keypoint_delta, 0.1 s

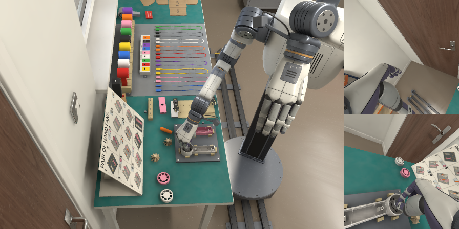R 102 1275 771, 1 100 -1, -61 0 -79, 0, tips 16 41 124, 16 55 126, 6 44 69, -10 41 61, -21 40 55. L 242 584 453, 0 100 0, 41 0 91, 96, tips 15 12 123, 21 -106 124, 4 -106 125, -13 -107 122, -28 -104 102. Base. Camera 1342, 2 80 60, 100 -2 0

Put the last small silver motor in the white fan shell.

R500506500503500504497500496t501506498i501494499m500500500r500500500l500499500 L500500500 B500500500
